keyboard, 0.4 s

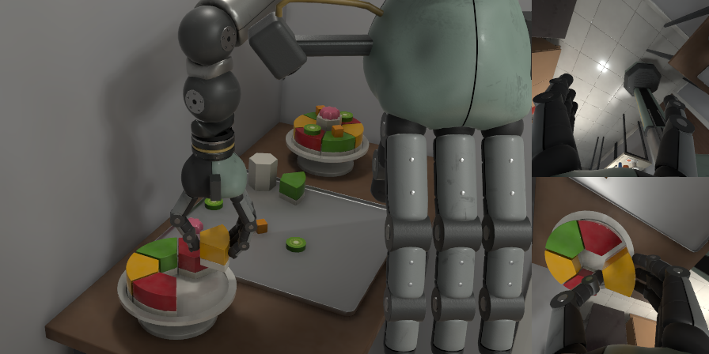R -48 605 920, 3 100 1, 99 -3 10, 41, tips 0 -31 145, 23 25 146, 0 27 146, -23 24 146. L 92 226 346, 0 100 0, -6 0 100, 126, tips 0 76 145, 23 -74 147, 0 -74 147, -23 -74 147. Base. Camera 741, 2 47 88, 100 -4 0

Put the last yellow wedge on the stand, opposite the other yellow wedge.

R> f5 i1 l1 x15
